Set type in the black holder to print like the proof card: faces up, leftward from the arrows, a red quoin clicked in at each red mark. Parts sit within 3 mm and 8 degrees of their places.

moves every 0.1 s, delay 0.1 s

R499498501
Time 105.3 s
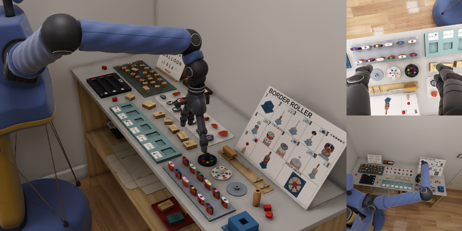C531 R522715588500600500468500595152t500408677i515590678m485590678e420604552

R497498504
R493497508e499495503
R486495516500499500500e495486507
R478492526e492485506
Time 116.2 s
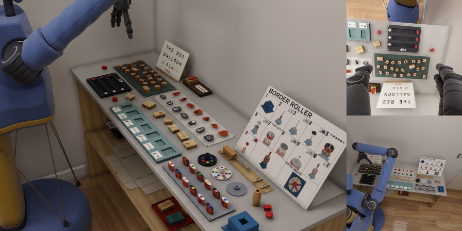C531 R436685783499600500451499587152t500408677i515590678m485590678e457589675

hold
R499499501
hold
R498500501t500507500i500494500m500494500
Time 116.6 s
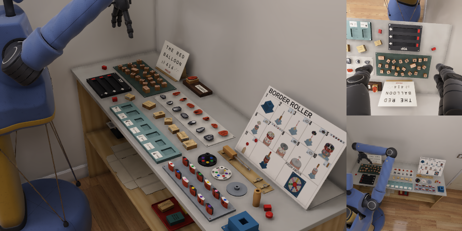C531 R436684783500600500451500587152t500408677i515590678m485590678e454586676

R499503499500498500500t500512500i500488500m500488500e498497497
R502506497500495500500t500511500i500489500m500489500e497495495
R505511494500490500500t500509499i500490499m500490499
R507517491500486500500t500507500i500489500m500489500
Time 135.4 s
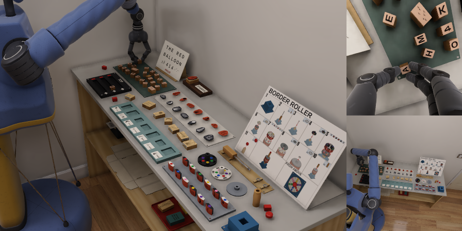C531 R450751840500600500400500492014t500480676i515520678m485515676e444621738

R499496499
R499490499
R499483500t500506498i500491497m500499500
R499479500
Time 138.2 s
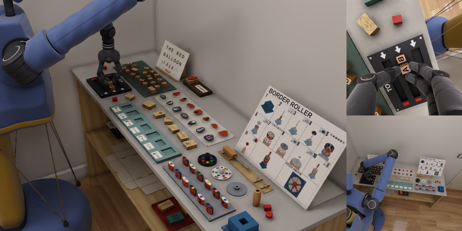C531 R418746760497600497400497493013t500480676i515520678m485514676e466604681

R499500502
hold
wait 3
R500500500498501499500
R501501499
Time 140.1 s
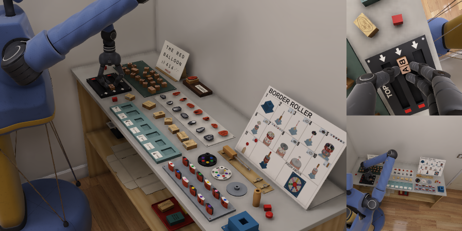C531 R419750759498600495400497494018t500478676i515522679m485516676e467606683

hold
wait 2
R499494500
R499489500
R499484501m500503501
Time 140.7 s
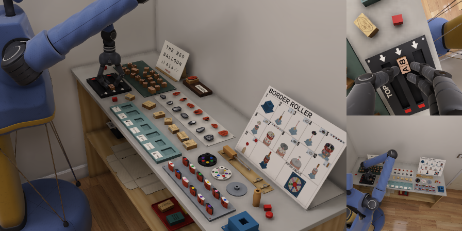C531 R419750759498600495400497494022t500476676i515524679m485517676e467606683

R500483501t500498500i500501499m500506501e495488492
R505486501i500501500
R513490502500500499500m500505501
R527493504501500499500
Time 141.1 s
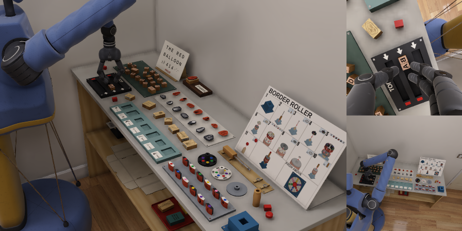C531 R420743759498600495400497494025t500475676i515524678m485522677e465601680

R541494506t500499501e505501480
R554496507501500500500e506503480
R561499508501500499500e507505483
R564501508e508508486
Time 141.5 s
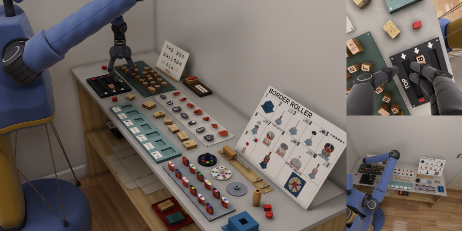C531 R440741761498600497400497494028t500474677i515525678m485524678e467602671

R564502508501499498500e507509490
R564501508502499498500e506508493
R564501509e506509496
R558503508e506511501
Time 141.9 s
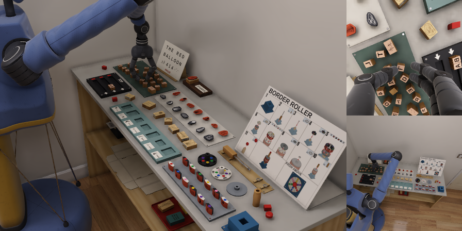C531 R464742764498600498400498493028t500473677i515525678m485524678e469604668

R551506507501500498500e506512504
R536507506e505510504
R522507504501500498500e505509504
R509505502e503507503
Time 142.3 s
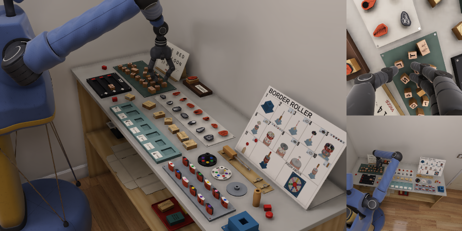C531 R486744766499600500400499493028t500473677i515525678m485524678e471608669

R503502501
hold
hold
hold
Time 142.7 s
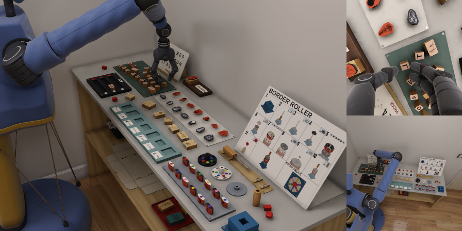C531 R489746767500600500400500493028t500473677i515525678m485524678e471610670

hold
R498501501
R498502501
R499504501
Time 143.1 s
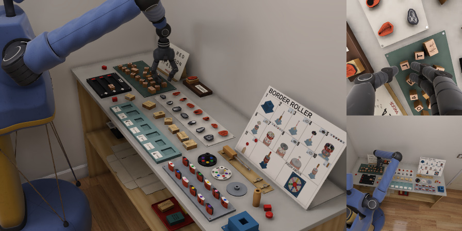C531 R489747767500600500400500493028t500473677i515525678m485524678e472610670

R499504500
R499505500
R499504500
R499504501
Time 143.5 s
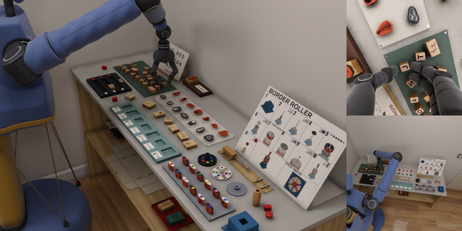C531 R489749767500600500400500493028t500473677i515525678m485524678e472612670

R499504501
hold
hold
R498499500t500505500i500495500m500497501
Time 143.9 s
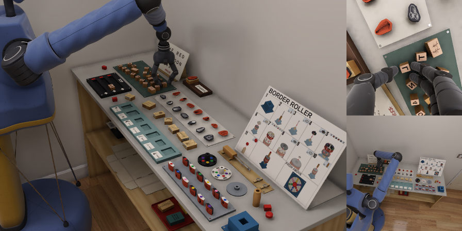C531 R489751767500600500400500493028t500473677i515525678m485524678e473613671

Rt500506500i500494500m500496501
Rm500495500
Rt500502499i500498499m500499499
Rt500504499i500497499m500497499
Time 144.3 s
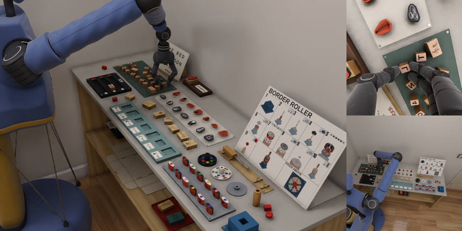C531 R488751767500600500400500493019t500478677i515521679m485521678e473613671

Rt500507498i500494498m500496499
Rt500508497i500493498m500494498
hold
Ri500491497
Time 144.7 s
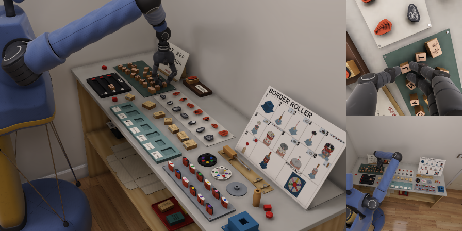C531 R488751767500600500400500493014t500482676i515521678m485515676e473613671

Rm500498500
hold
R499498501
R499493501
R499487500
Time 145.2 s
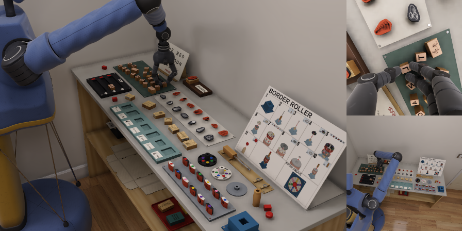C531 R489751767500600500400500493013t500481676i515521678m485514676e473613671

R499481500
R498479500
R494482501e495490499
R487489501e496492500
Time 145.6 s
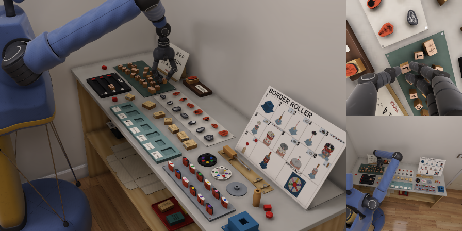C531 R488743766500600500400500493013t500481676i515521678m485514676e471608669

R474492500
R462493500499500501500
R451494499
R445498499e497496503
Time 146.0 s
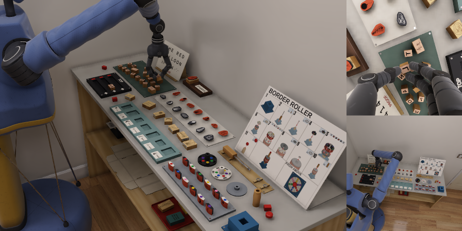C531 R477740766500600500400500493013t500481676i515521678m485514676e469605668

R441499499e496495505
R440499499499500501500e497497508
R441499499499500502500e498498510
R441499499e497498512
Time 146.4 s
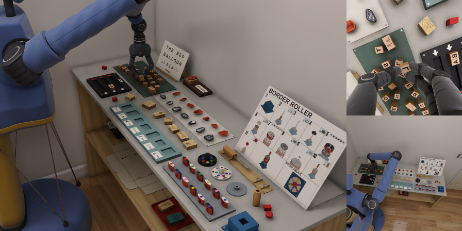C531 R452740766500600499400500493013t500481676i515521678m485514676e467602672

R441499499e496498514
R442499499e495499517
R447500499499500502500e496501518
R454503499e498503518
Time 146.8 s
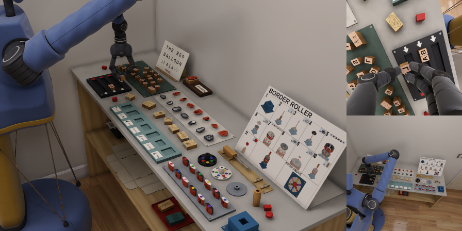C531 R431740765499600499400499493013t500481676i515521678m485514676e465601677

R467506500
R477507501
R489510500
R496513500
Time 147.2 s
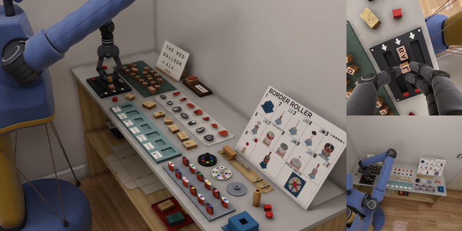C531 R416743765498600498400498493013t500481676i515521678m485514676e464603685

R499509500
R499503501
hold
hold
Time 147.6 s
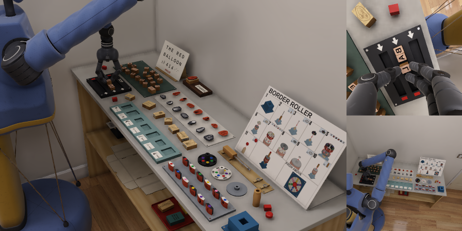C531 R416746765497600498400497493013t500481676i515521678m485514676e465605686

Rt500505499i500490497
R500500499499501500500
R501501498497502500500
R501502498
R500503500
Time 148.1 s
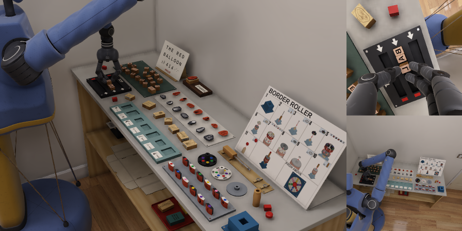C531 R416747764497600496400497495013t500481676i515520678m485514676e465605687

R500504500
R499504500
R499503499
R500502498t500504499i500493498
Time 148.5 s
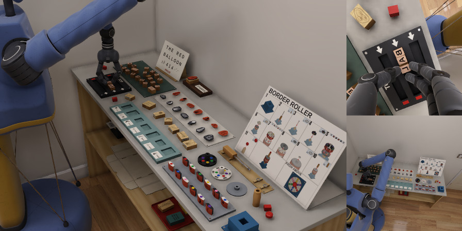C531 R416749764497600496400497495013t500481676i515520678m485514676e466606688

Rt500501499i500498499
Rt500499500i500501500m500501500
Rt500498500i500502500m500502500
Rt500497500i500503500m500504500
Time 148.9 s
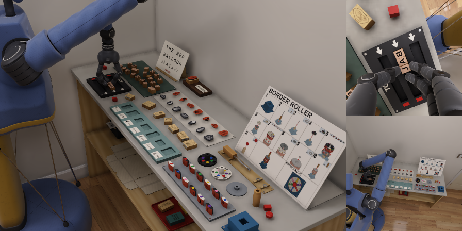C531 R417749763497600496400497495015t500480676i515521678m485514676e466607687

Rt500497500i500503500m500504500
Rt500497500m500504500
Ri500500499m500504501
Rm500504501
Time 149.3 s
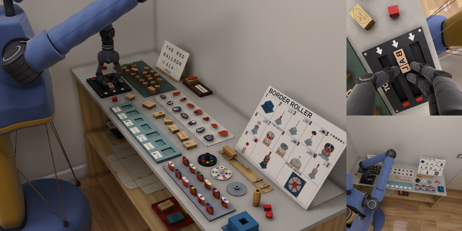C531 R417749763497600496400497495021t500477677i515524679m485518676e466607687

Ri500499500m500504502
Rm500503501
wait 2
R499495501
R499490501e497493495
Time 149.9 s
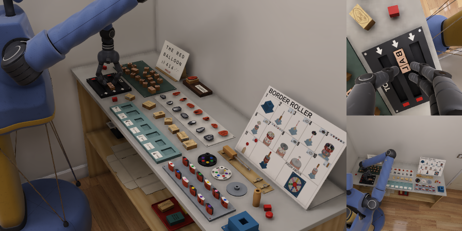C531 R417749763497600496400497495025t500476677i515524678m485523678e466607687

R499486500e496490493
R499485500i500499500e497491492
R504487500500504500500e499494490
R512490500500510499500
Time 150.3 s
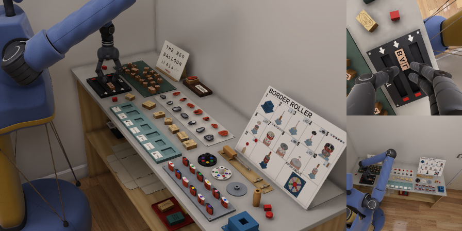C531 R417744763497600496400497496024t500476677i515523678m485523678e464603685

R526493498500521499500
R539494496500531498500
R550497494500540498500e513511469
R557499494500547498500e514513469
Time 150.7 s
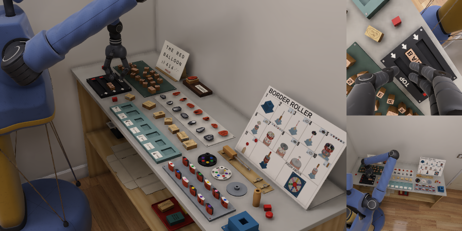C531 R430741762498600497405499530024t500476677i515523678m485523678e467604677

R560501494500549497500e514515470
R560501494500549497500e513517473
R560501494500549497500e512518475
R560501494501549497500e512519477
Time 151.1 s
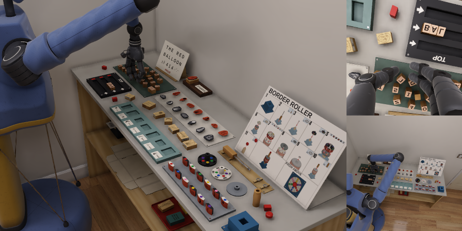C531 R455742759498600498447500585024t500476677i515523678m485523678e472609664

R555503495501544497500e511518481
R548505495501539498500e509518488
R535507497500529498500
R521507499500518499500
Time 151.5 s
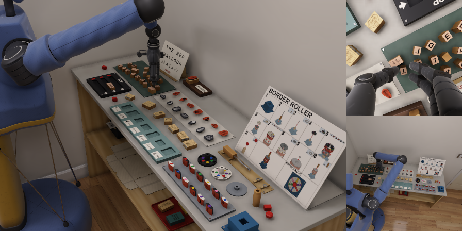C531 R478744756499600500506500600024t500476677i515523678m485523678e476616656

R509505500500508499500
hold
R499500501
hold
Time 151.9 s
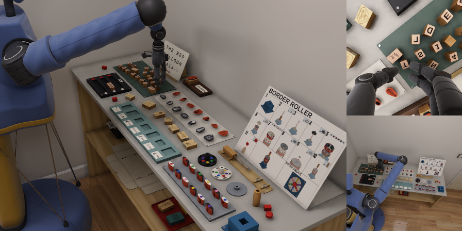C531 R482746756500600500517500599024t500476677i515523678m485523678e478620655

hold
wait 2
R498501501500501500500
R498503501
R498505501
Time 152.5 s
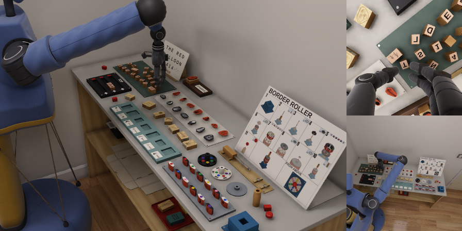C531 R482747756500600500518500598024t500476677i515523678m485523678e478621655

R499505501
R499505500
R499505500
R499504500
